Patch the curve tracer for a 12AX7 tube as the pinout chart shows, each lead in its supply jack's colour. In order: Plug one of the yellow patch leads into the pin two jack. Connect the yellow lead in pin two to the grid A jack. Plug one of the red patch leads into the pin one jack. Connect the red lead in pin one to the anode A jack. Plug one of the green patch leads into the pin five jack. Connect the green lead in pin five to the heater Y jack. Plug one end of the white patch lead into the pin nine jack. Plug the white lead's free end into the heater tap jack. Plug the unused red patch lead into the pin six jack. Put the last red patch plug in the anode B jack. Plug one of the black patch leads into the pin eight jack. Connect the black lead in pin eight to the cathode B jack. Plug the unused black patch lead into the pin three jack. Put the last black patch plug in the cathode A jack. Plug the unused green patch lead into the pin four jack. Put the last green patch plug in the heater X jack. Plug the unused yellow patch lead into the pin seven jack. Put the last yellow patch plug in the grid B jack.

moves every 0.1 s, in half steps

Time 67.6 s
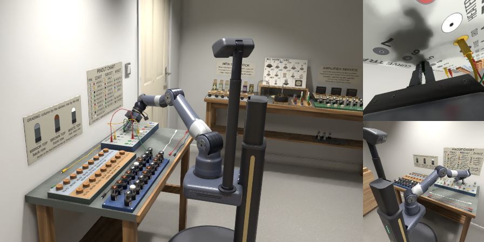C518 R415680770452574452571501430010e494614735

hold
R503500499501500498500
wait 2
R503500499501500498510
R503500499501500498509
hold
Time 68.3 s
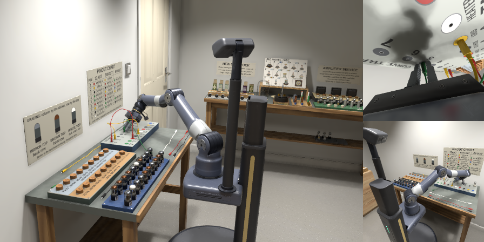C518 R415680770453574452571500430019e494614735

R501498498
R505490504
R517474514
R524462522499506496500
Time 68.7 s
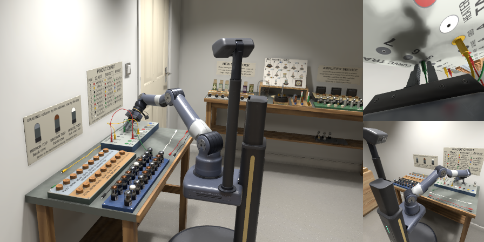C518 R416678771453574452571500430019e495614735

R526458523498512487500
R528458524496518480504
R528460524495522475500
R526460523496524472503
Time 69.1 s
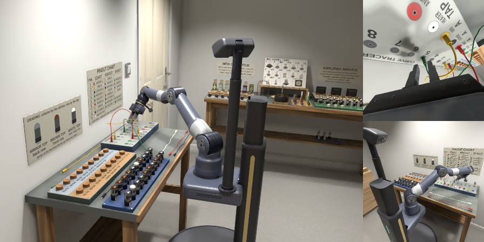C518 R422669777458579456561489421023e497612736

R526460523494524471500
R528460517494524471500
R529464509494524471500
R530470493494524471503
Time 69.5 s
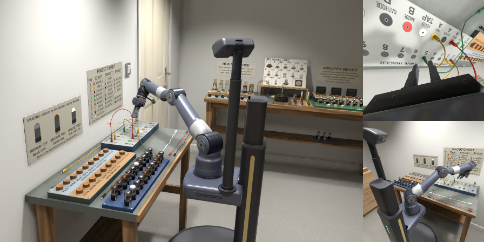C518 R428660781469586460541474413026e496615737

R531478474494524471500
R533482454494522471500
R535490436494524471500
R538494426496524472500
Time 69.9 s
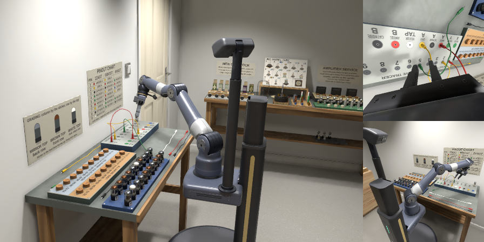C518 R435657772481590460517463409029e499604729

R537496422496524472500
R535496423494524471500
R535496423494524471500
R534496427494522471500
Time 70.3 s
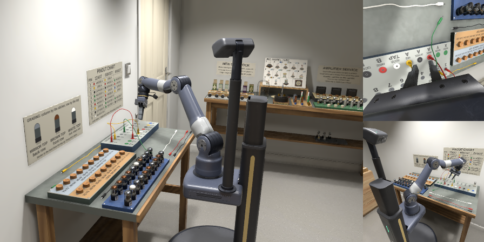C518 R442657755494591460491459409029e503592717

R534496425494522471500
R534496425494524471500
R535496423494524471500
R534496425494524471500
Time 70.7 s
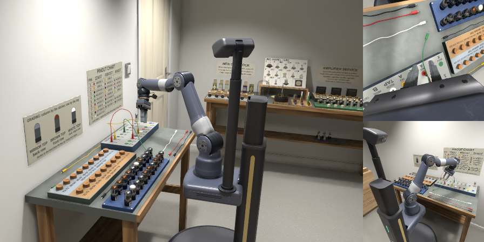C518 R450656738506590456466460415029e506585708

R534496425494524471500
R530502430494524471500
R527512435493524470500
R523526446492524472500
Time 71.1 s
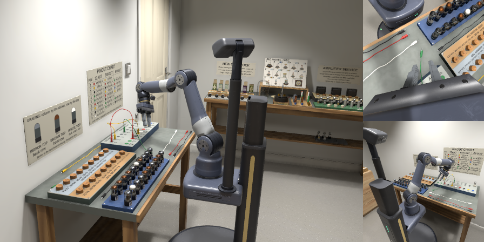C518 R456657723517585450443467425029e508581702

R518538462494524473500
R513548471494524471500
R509556480494524471500
R507560483494524471500
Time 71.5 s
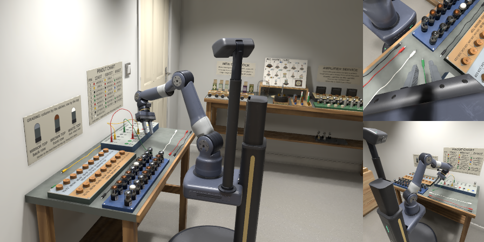C518 R459668716525578443424479438029e504584704

R507560483494524471500
R507556485496522474500
R506550487496520478500
R506542489497516482500
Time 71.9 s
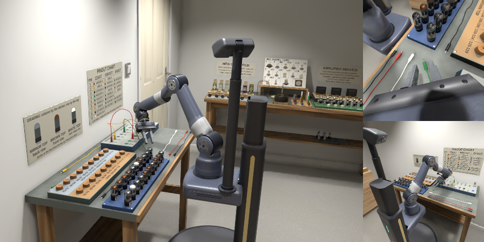C518 R460680713530570435412494453029e497590709

R505532491498512485500
R504520493499508489500
R501508496499504496500
hold
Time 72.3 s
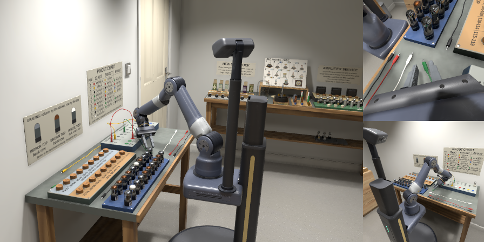C518 R461685711532566432409501459029e494593711

hold
R502498501
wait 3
R501498503
hold
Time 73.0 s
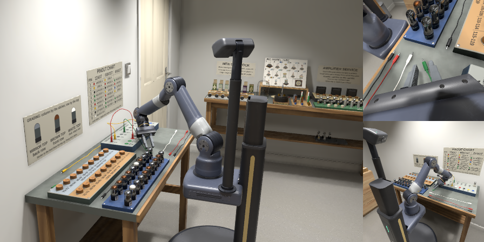C518 R461685712531567432409501459029e495593711

hold
R501500498
R501502496500500500493
R505510491501500503500
R507520483503502503493
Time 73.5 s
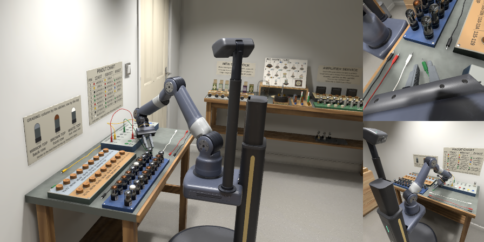C518 R461686711531567433409500459022e495593711

R507522485
R505520491501500503500
R504518495
R501516496
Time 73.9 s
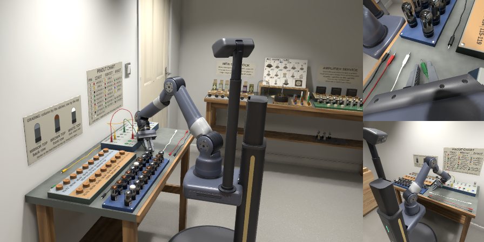C518 R462691709530568433409499459021e494594711

R501510498
hold
R502502501500500500479
hold
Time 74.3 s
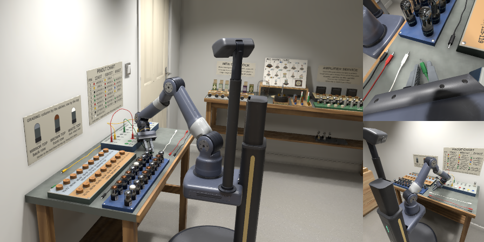C518 R462692708530568433409499459017e493594711

hold
hold
hold
hold
hold
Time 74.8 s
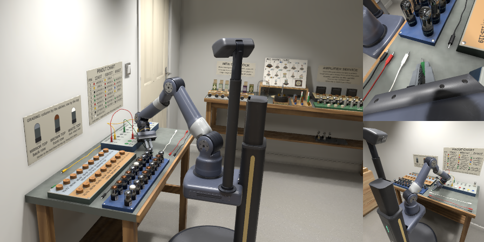C518 R462692708530568433409499459010e493594711

R500488500507500504500
R500474500515498507500
R500462500520498510500
R495460503523498514500
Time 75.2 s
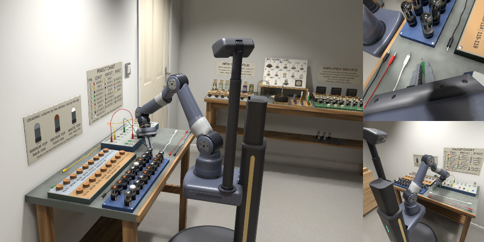C518 R461686709526577442409499458010e498589706

R487466508526496517500
R477474512528496517500
R472480514530496518500
R472484516532496518500
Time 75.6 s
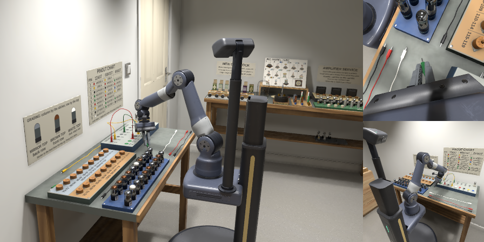C518 R456681711516591461411496455010e505582698

R472484516532496518500
R472484516532496518500
R472484516532496518500
R472484516532496518500
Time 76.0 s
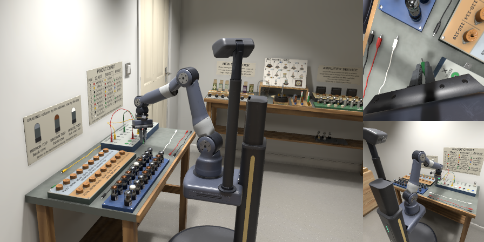C518 R450678715504599485413496451010e511577691

R471484518532496518500
R472486516532496518500
R472486516531496520500
R472484516531496520500
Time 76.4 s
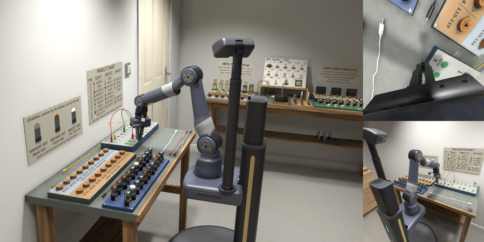C518 R443675719490599509415496448010e516575685

R472484516532496518500
R472484516532496518500
R471484518530496518500
R471484518530496518500
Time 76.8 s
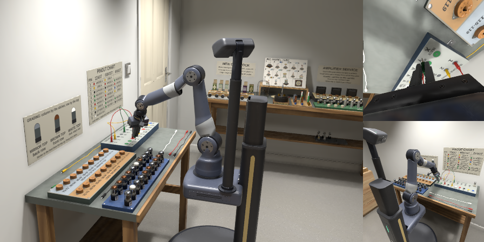C518 R437671723476592531417497444010e519573682

R472484516530498518500
R472486516530498518500
R475500519526496517500
R479516519523496514500
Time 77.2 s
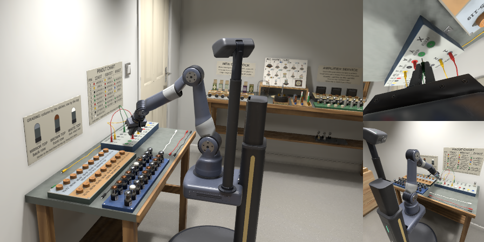C518 R431671727464580549418499442010e518573680

R484522516518498510500
R489520513512498508500
R498512508
hold
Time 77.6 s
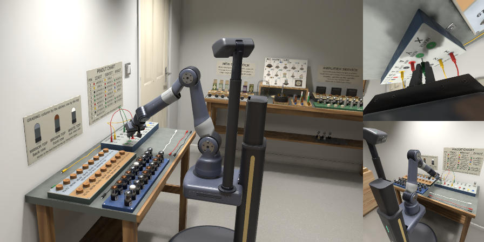C518 R429674729460574554419500441010e513575681

hold
hold
hold
R501502503502500501500
R503506505
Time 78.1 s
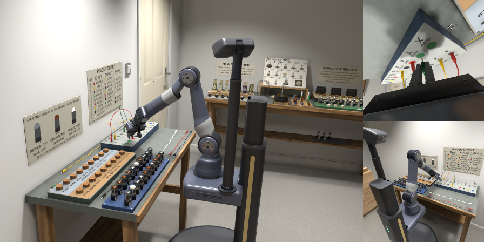C518 R429675729460573555419500441010e513575681

R503508505
R503508505
R503510503
R502510501
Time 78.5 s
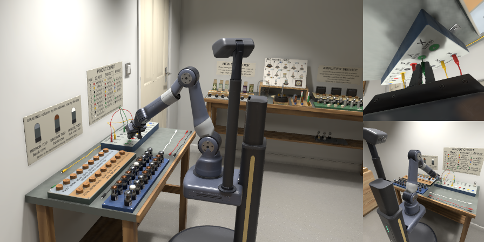C518 R429677730460573555419500441010e512576682

R500510500
R500510500
R503512499
R503514499
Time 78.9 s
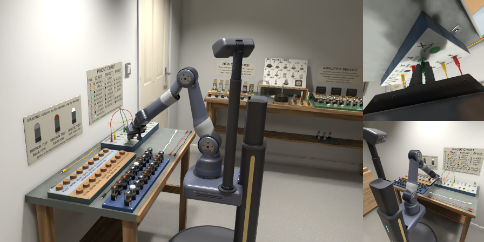C518 R429679730460573556419500441010e511576682

R503516499
R503516499
R503520499
R502522501
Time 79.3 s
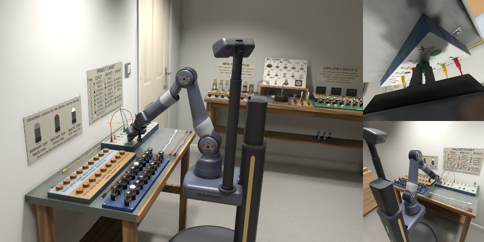C518 R429680730459572556419500441010e509577682

R502522501
R503524499
R503530499
R499500502500500500500
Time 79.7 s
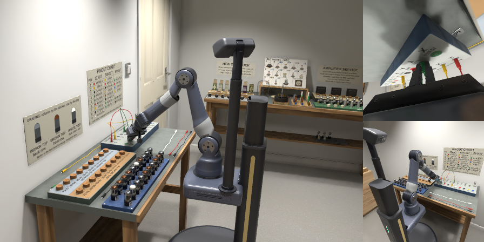C518 R429680730459571557419500441011e508577682

R500500500497500497500
hold
hold
hold
hold
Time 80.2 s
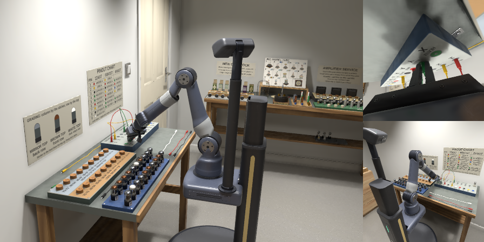C518 R429680730460572556419501441010e509577682

R503500499496500499500
hold
hold
hold
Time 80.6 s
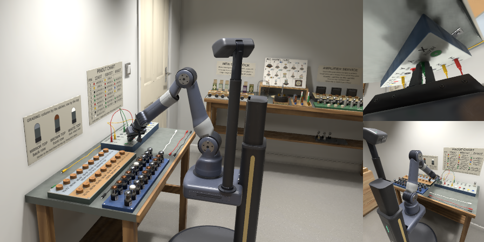C518 R429680730460573556419500441010e509577683

R503500499498500499510
R503500499498500499509
hold
R502500501500500500500
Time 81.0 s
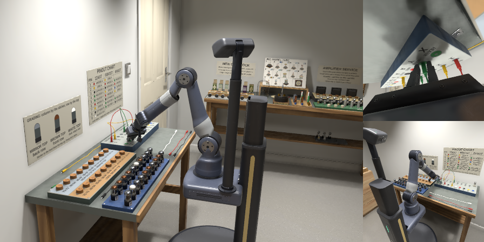C518 R429681730460573555419500441019e509577683

R506492495
R514476483
R518468476502494494500
R519472479502488486500
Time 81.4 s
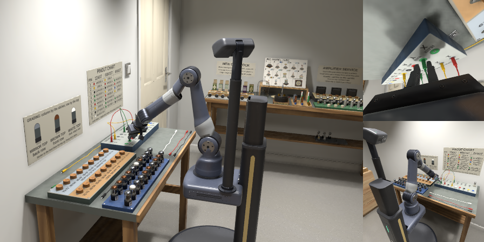C518 R432676726461574554421503439019e514575680

R516476484504482480504
R512478487505478477500
R512482489506476475506
R512482489506474473500
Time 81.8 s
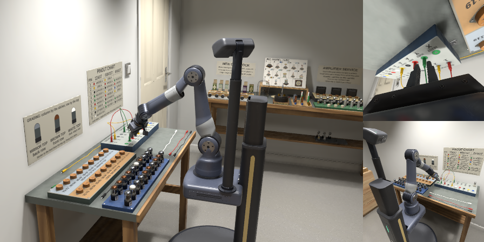C518 R435671723466579551435519427020e519573679

R511482491506474473509
R513482493506476473500
R516484501506476473500
R524490512506474473500
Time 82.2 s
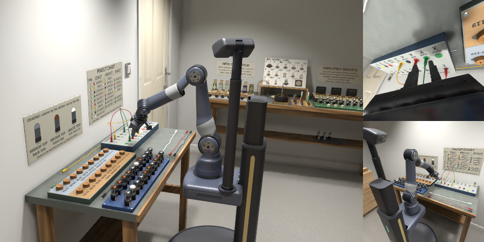C518 R438668722473583549455534417028e522572678

R531496529506474473500
R537500547506476473500
R544504560506476473500
R549506566506476473500
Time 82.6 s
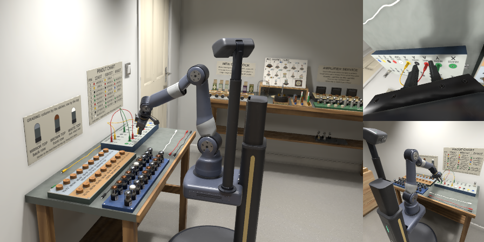C518 R447668733481586548480545413028e524572680

R550508568506476473500
R550508568506474473500
R548508568506474473500
R548508568506476473500
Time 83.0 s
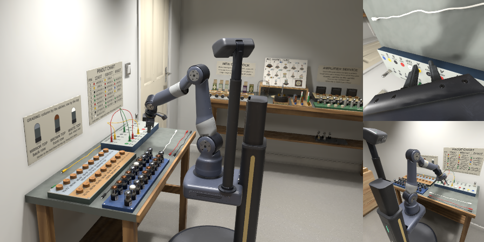C518 R457670748490587549507550413028e524572684

R547508565506476473500
R545508564507474471500
R545508564506474473500
R547508565506476473500
